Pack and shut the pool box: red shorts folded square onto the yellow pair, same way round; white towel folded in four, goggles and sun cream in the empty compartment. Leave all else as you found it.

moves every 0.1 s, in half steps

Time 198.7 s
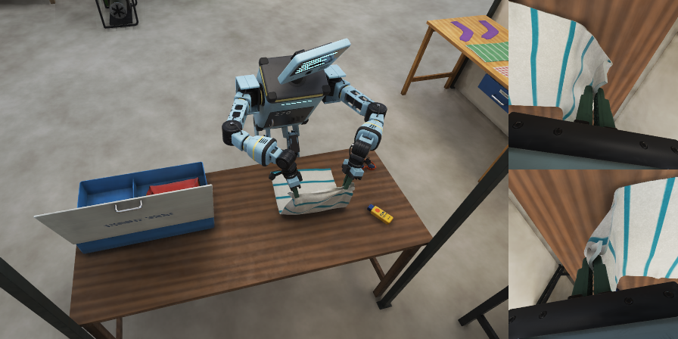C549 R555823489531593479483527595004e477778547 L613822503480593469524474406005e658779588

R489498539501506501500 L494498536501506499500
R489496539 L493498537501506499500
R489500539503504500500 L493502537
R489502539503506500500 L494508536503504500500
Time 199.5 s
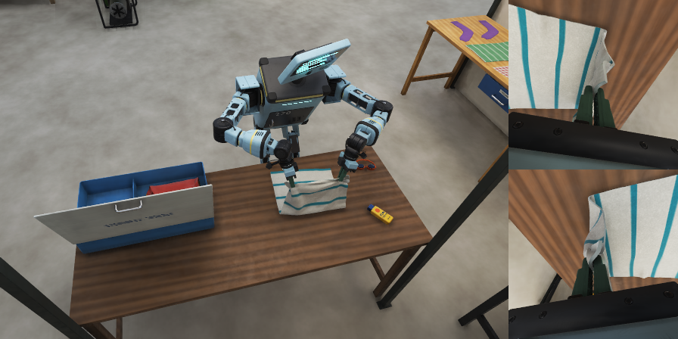C549 R552825506529594479488525596004e466777550 L610826518478593472517475405005e668780595

R490510537 L494514533500502497500e518494516
R490512537500504500500 L494514533
R493512537 L496514531499502499500
R493516537 L497520533
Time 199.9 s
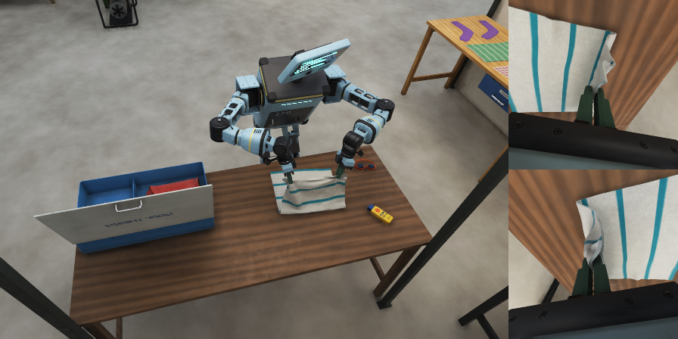C549 R550828514528593479490525596004e462777551 L609829525479593472516475405005e672780598

R494516536499502501500 L497520533499500499500
R493520534 L497520530499500499500
R493520534497504500500e486500506 L496520531499502499500
R493522534e486498506 L497520530497502497500
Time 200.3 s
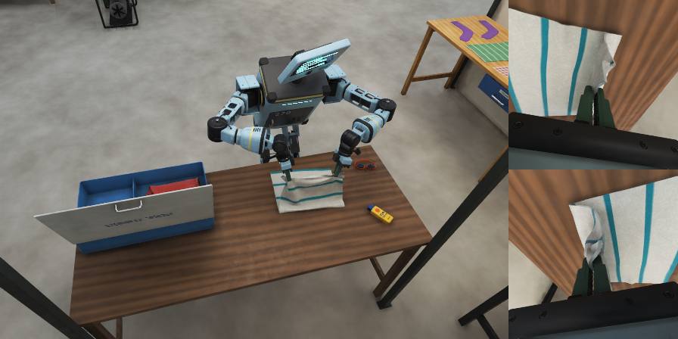C549 R549832521528593477491527596004e459778552 L608834531479593471515473405005e675782601

R493520534499502501500 L497520530
R494522533499502501500 L497520530497500497500
R494522533497502500500 L497520530496500499500
R494522533497502500500 L497522527496500499500
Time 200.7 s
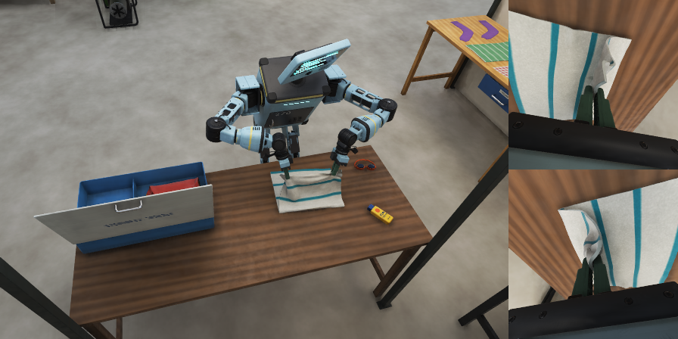C549 R548837528527593475492528596004e457780553 L607838538480593468515471406005e678784603

R494522530494502500500 L497522527496500499500
R494524530494502500500 L497522527494498497500
R494526530494502500500 L497524527494498497500
R496526528494502500500 L497524527496500499500
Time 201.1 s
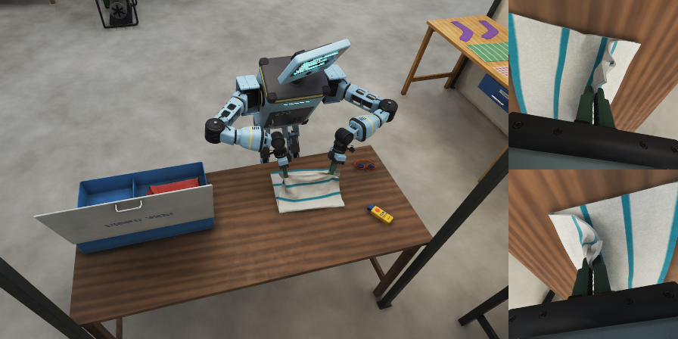C549 R547842534527592471493532594004e455782554 L606844543482592465516467407005e680786606

R496526528494500500500 L497524527496500499500
R496526528496500502500 L498524526494500497500e507506510
R496526528496502502500 L498522526494500497500
R496526528494502500500 L498522526494498497500
